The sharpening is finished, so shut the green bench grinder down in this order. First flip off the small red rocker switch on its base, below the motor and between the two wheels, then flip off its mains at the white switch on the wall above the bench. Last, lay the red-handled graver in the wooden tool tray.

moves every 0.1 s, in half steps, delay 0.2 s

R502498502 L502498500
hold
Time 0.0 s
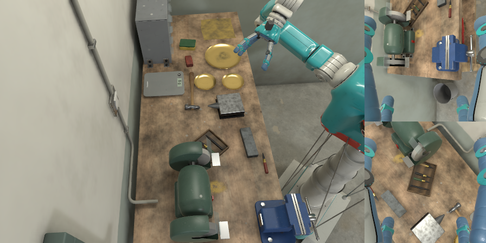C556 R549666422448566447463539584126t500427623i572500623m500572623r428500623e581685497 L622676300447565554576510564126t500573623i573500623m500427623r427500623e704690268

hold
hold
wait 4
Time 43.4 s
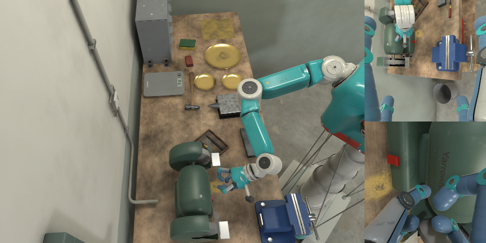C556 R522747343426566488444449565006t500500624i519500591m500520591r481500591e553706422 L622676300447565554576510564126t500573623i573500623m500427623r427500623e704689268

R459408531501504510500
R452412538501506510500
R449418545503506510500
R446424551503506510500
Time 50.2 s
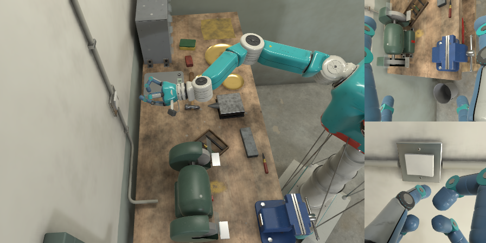C556 R452688401401512496489433573006t500500624i519500591m500520591r481500591e555687456 L622676300447565554576510564126t500573623i573500623m500427623r427500623e704689268

R443500506
R457498504
R467496501
R476494501
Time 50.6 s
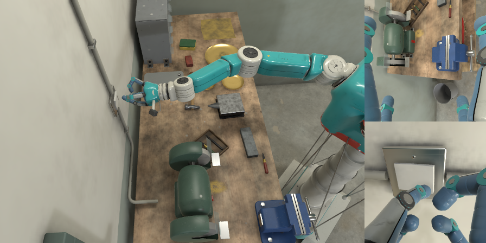C556 R437689402401512496489433573006t500500624i519500591m500520591r481500591e552690441 L622676300447565554576510564126t500573623i573500623m500427623r427500623e704689268

R484492500
R492492503
hold
Rt500496502
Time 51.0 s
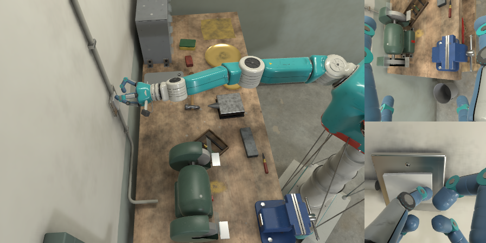C556 R432688401401512496489433573003t500503622i519500591m500520591r481500591e552690427 L623676300447565554576510564126t500573623i573500623m500427623r427500623e704689268

hold
Rt500494503
R503498507t500493504
R517498506t500493504
R538500505t500494503
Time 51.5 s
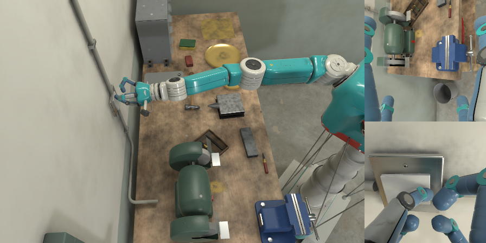C556 R431688401401512496489433573003t500503621i519500591m500520591r481500591e552690427 L623676300447565554576510564126t500573623i573500623m500427623r427500623e704689268

R556496504t500499500
R568496502t500502499
R571502498t500503499
R555504498
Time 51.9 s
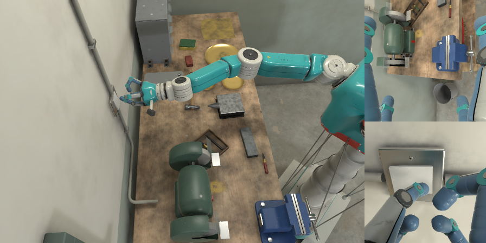C556 R438688402401512496489433573010t500497625i519500591m500520591r481500591e552689443 L622676300447565554576510564126t500573623i573500623m500427623r427500623e704689268

R536500499
R518498501
hold
R502498502
